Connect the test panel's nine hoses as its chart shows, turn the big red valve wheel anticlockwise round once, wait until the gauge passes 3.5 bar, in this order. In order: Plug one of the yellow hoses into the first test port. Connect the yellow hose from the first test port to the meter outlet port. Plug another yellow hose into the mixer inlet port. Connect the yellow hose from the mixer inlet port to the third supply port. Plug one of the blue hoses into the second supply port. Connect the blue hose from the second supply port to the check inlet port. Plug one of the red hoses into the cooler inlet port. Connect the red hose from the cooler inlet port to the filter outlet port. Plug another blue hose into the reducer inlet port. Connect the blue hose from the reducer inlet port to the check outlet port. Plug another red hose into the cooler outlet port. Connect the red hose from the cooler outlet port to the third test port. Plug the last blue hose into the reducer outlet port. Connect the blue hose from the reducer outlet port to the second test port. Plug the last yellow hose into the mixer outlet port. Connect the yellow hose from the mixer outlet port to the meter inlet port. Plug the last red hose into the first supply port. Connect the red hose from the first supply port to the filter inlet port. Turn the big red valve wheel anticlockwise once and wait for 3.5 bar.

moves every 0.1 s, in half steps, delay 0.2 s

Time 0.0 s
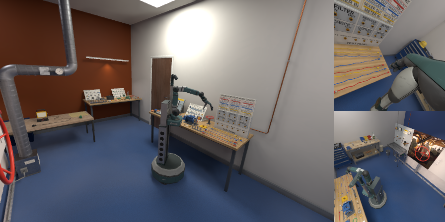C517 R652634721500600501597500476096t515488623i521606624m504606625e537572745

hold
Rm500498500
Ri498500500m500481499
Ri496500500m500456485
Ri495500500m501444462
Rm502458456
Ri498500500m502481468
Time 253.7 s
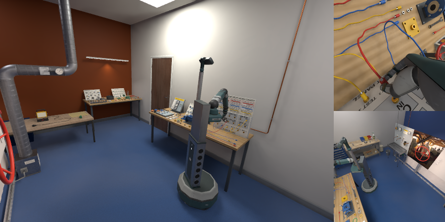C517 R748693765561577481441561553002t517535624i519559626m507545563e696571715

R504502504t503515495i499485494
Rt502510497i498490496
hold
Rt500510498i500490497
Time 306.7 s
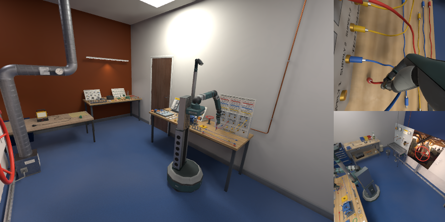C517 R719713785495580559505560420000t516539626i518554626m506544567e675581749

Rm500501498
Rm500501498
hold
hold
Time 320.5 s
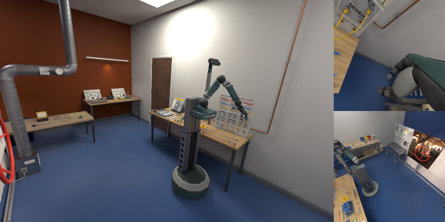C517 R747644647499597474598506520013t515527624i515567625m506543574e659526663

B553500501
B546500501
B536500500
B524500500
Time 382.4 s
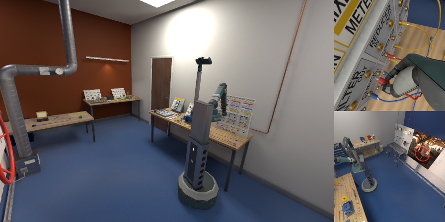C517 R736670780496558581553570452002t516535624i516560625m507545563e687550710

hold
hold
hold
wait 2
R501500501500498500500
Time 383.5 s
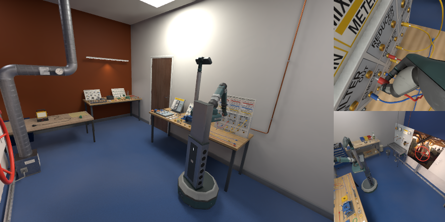C517 R737671781494559581556569454003t516535624i515561626m507545563e688551710

R507500507
R507500507
R507500507
R507500507
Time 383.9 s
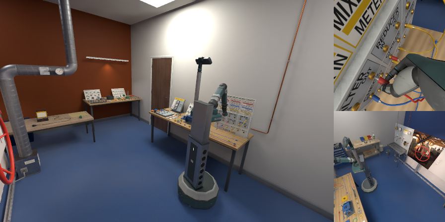C517 R739671783494559580558568455003t516535624i515561626m507545563e689552710

hold
R503500503
Rt502510497i502489496
Rt502512496i502487495
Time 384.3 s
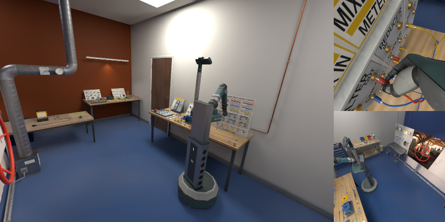C517 R740671784494559580558568454003t515535624i515561626m507545563e689553711

Rt502515495i503485495
R503498503t503523491i504478491
Rt504529487i506472487
R504496504i505471486
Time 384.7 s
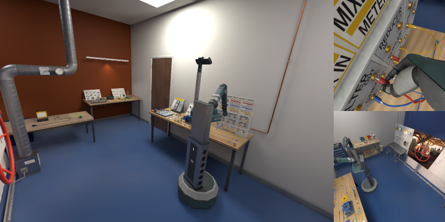C517 R740671784494559580558568454002t515535624i516560625m507545563e689553711

R506496506t504529487i506470486
R506498508
R507498510
R507496510
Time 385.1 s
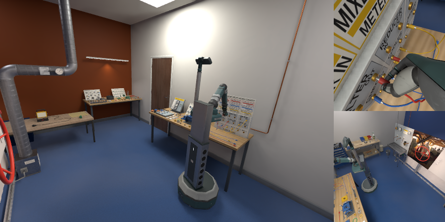C517 R740671784494559580558568454001t515536624i516560625m507545563e689553711

R507496510501498499500
hold
R506498508
hold
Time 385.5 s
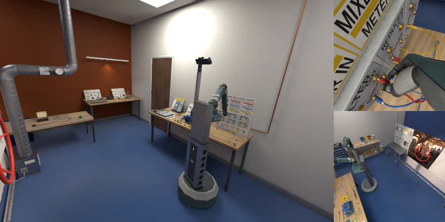C517 R741671785494560580558568454001t515537624i515560625m507545563e689554711

hold
R506496508
hold
R506496511501500499500
hold
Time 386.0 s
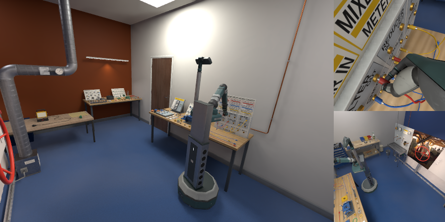C517 R741670785493560580558568454001t514537624i515560625m507545563e689554711

hold
R504496507t504521491i504477490
R503498503501500499500t501507498i501492498
R501498501501502501500t500499500i500501500
R497498500500504503500t499497500i498503500
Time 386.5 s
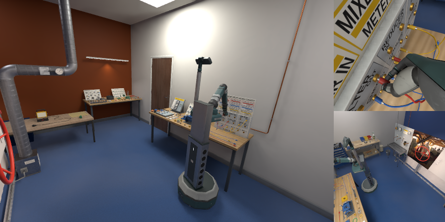C517 R741670785493560580558568454001t515537624i517561626m507545563e689554711

R491502494499506504500t500496500i499504500
R487504487497508509500
R486504486496510510500i500501500
R486504489497508509500
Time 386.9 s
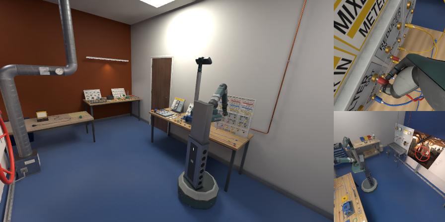C517 R740671784495560580554569452007t514533624i515564626m507545563e689553711

R490502493499504504500t500498500i500499500m500500502
Rm500499507
Rm500499505
Rt501499500m500498506
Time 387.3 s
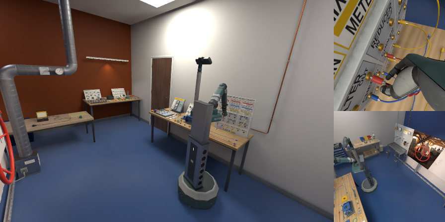C517 R738671782496561579548571448009t514531624i515565626m507545564e688552711

Ri500499499m499498504
Rt501504500i501493499m499500506
R500500500
Ri500495500
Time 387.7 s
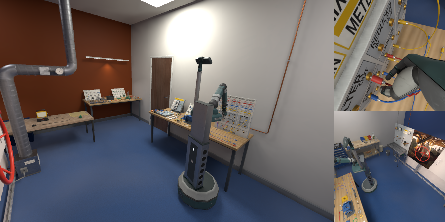C517 R738671782496561579548571448008t515530624i515564625m506542571e688552710

Rt500503500i500496500
Rt499503500i500496500
R500500500t500503500i501496500
Rt500504500i501495500
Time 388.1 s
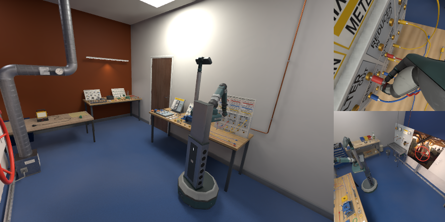C517 R738671782496561579548571448001t516535624i516557625m506543574e688552711

Rt500501500i500499500
Rt501506498i501493497m500500499
Rt501512496i502488495m500500497
Rt501514495i502485494
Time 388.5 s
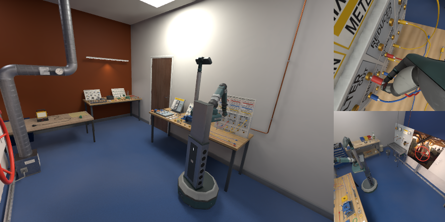C517 R738671782496561579548571448000t515536625i516555626m506543574e688552711

Ri502486495m500500497
Rm500500497
Rm500500497
Rm500500497
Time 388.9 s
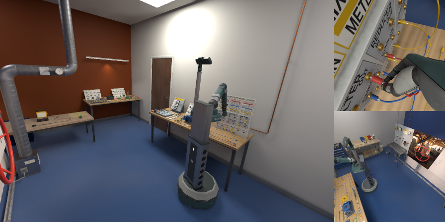C517 R738671782495561579548571448000t515537624i516554625m506543571e688552711

R501500501
R506500506m500500497
R510498510
R513496513500500500500m500500497
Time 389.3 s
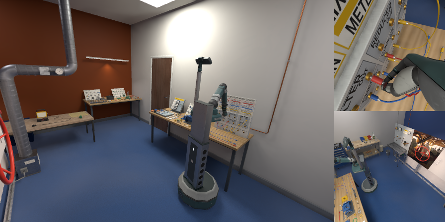C517 R738671782495561579548571448000t515537624i516554625m506543568e688552711

R516494515
R517492517m500501497
R517492520
R514494520
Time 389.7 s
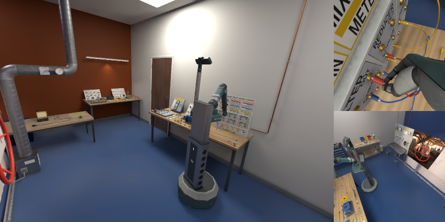C517 R739671783495562578548570447000t512538624i516554626m506544565e689553711

R513496518
R512492517
hold
hold
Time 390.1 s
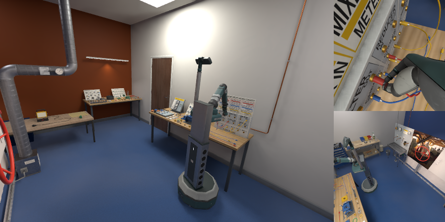C517 R740670783495562578547570447000t513538623i516555626m506545563e689553711

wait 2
R507494513t503509497i502487495m500500501
R503494508t503501500i501496498m500500502
R500496506t502491501i499507499m500499507
R496496501t502487501i500510499m500499506
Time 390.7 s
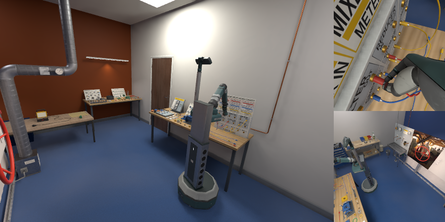C517 R740670783495562578547570447000t513539623i516556626m506545563e689553711

R494496497t501487501i500510499m500500504
R496496490t500493501i499508500m500500502
R497490483t500498500i499502500m500500502
R495484476m500500502
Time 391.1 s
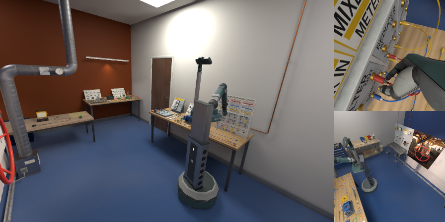C517 R739669784495561579548571448011t515529624i516565625m506544570e688552710

R497476466499500499500i500498500m500500502
R494472458m500500502
R484472456499498499500m500500502
R475480457497492497500m500500502
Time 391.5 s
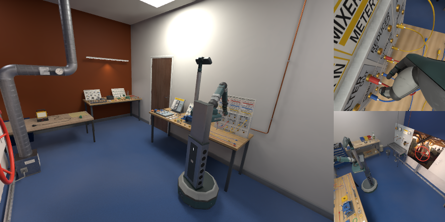C517 R738665777496562579548570447014t515527624i515568625m506544572e686545705

R482500449493480490500
R495520439491468483500
R502534432488458478500
R506538428485454475500
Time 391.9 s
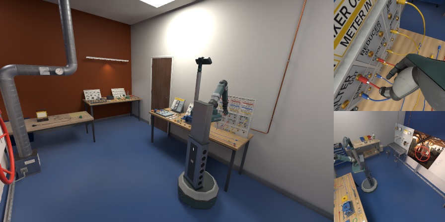C517 R734663766491565576558565451013t515527624i515567625m506543574e685540700

R506540425483454475500
R506540425483456475500
R506542425481456473500
R507540426480456475500
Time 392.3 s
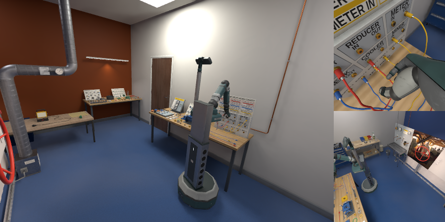C517 R735670752482574565580550466013t515527624i515567625m506543574e689541697

R506540428477458475500
R504540426477458475500
R504540426477458475500
R503542428474458475500
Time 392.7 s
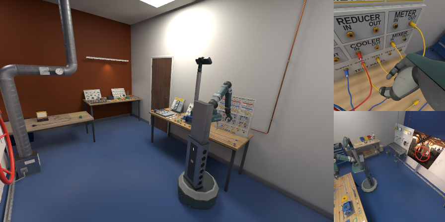C517 R736680735479586546595529490013t515527624i515567625m506543574e696544694

R504540429474458475500
R503540428473460476500
R502540429470460476500
R502542429470460476500
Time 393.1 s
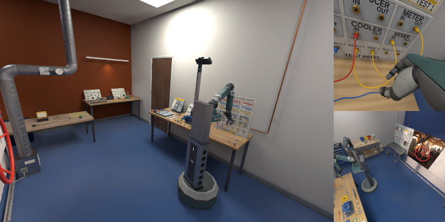C517 R737690717487597519597509521013t515527624i515567625m506543574e705551690

R502542429468462478500
R502544429468462478500
R502554429466462478500
R500568434469466481500
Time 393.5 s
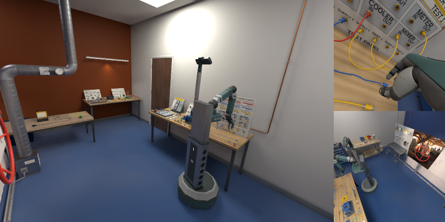C517 R737698703500600498590501544013t515527624i515567625m506543574e711557687

R502588455477476486500
R511600480486486492500
R531582514494490497500
R550554543499492499500
